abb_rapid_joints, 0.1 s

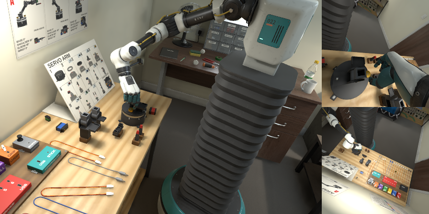R joints -13 60 89 98 -67 -83, 306 -447 127, 0 0 -100, 34 94 0, 23, tips 15 21 124, 15 73 126, 6 43 74, -10 40 66, -21 39 59. Torso joints 450. Base. Camera 1099 76 758, -76 -35 -55, -51 84 17
MoveAbsJ [-13.0,60.2,89.2,98.2,-67.5,-82.8], vmax, fine, tool0;
g_MoveTo 22.6;
Set_thumb [14.9,20.8,124.3];
Set_index [15.2,73.4,125.6];
Set_middle [6.2,43.4,74.3];
Set_ring [-9.7,40.2,65.8];
Set_little [-21.0,39.2,59.4];
Set_torso [450.4];
Set_base [0.0,0.0,0.0];

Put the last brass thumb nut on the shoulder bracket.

MoveAbsJ [-11.9,57.7,89.5,94.3,-63.4,-74.8], vmax, fine, tool0;
Set_thumb [15.0,20.3,124.3];
Set_index [15.2,73.2,125.5];
Set_middle [6.1,43.6,74.5];
Set_ring [-9.8,40.6,65.6];
Set_little [-20.7,39.3,59.5];
